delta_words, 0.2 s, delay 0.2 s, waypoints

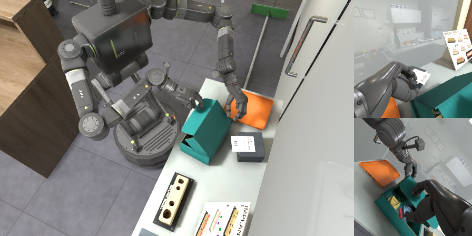R 18 951 618, 26 95 -17, 93 -29 -21, 49, tips 15 15 125, 23 79 125, 6 78 125, -10 41 66, -22 39 59. L 196 990 585, -22 78 -58, -74 26 63, 22, tips 15 -29 125, 24 -65 125, 7 -65 125, -10 -41 66, -22 -40 59. Base. Camera 1135, -5 86 51, 100 5 0

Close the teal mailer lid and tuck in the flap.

R down 1 tipaway 0 open 1t500500500i500500500m500500500r500500500l500500499 L left 6 near 12 tipaway 4 cw 7 tipright 2 close 1t500500500i500500500m500500500r500500500l500500500 B500500500
